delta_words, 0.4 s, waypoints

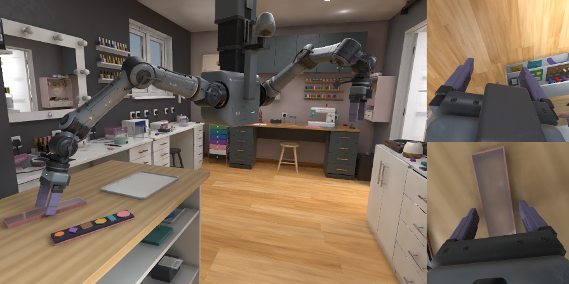R -547 379 785, -22 94 -26, -77 0 64, 81. L 572 90 1015, 0 100 0, -68 0 -73, 94. Base. Camera 401, 0 19 98, 100 -2 0

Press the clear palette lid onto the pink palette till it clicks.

R down 6 close 31 L right 0 B500500500
